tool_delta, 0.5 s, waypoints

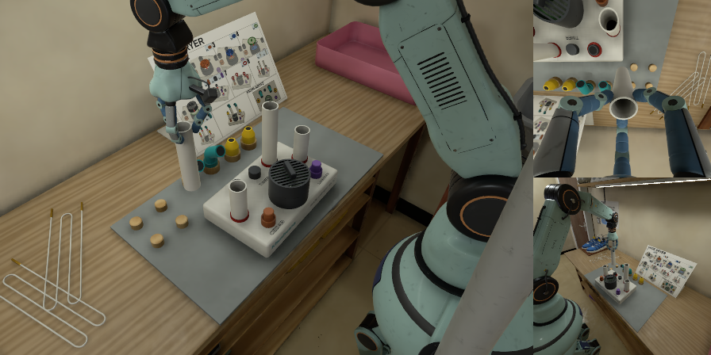R -167 484 632, -1 100 -1, -93 -1 -38, 33, tips 0 -23 146, 22 13 146, -22 13 147. Base. Camera 756, 0 70 71, 100 -1 0

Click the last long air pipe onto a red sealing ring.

R510401491501500500485t500513495i484491493m516491493 B500500500
